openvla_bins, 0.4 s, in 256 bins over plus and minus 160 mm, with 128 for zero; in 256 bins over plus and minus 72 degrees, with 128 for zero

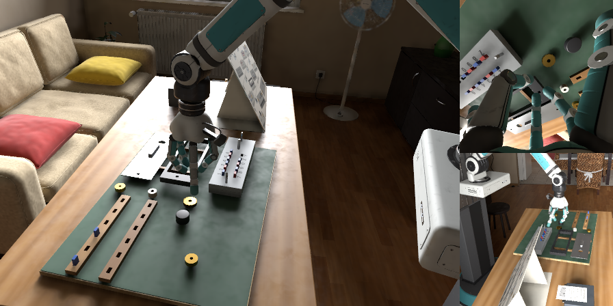R -92 32 874, -5 85 53, -98 -14 14, 27, tips 0 -21 146, 112 -37 129, 12 17 146, -13 18 147, -113 -36 129. Base. Camera 591, 5 -85 -53

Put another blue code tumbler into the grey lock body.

70 153 83 128 129 128 43 128 128 128 128 128 128 128 128 128 128 128 128 128 128 128 128 128 128
